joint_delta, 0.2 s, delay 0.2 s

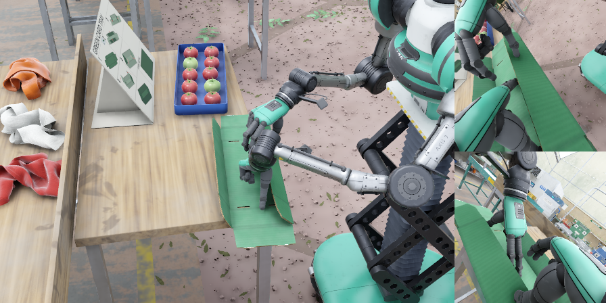R joints 2 12 -24 120 13 -53 -1, 461 -24 61, 33 19 -92, 80 46 39, 65, tips 16 7 124, 23 87 125, 6 87 125, -10 40 66, -21 39 60. L joints 39 25 -39 84 63 -82 -61, 487 96 3, 8 15 -99, 3 99 15, 96, tips 12 13 122, 27 -142 99, 3 -156 99, -10 -37 59, -21 -37 54. Torso joints 316. Base. Camera 729 1179 1003, -11 -78 -61, -99 16 -2

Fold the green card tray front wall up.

R482549540606542431502491t495508500i500500500m500500500r499500500l500500500 L506495479487476490506499t503498501i496508508m512514514r500499500l501500500 B500500500
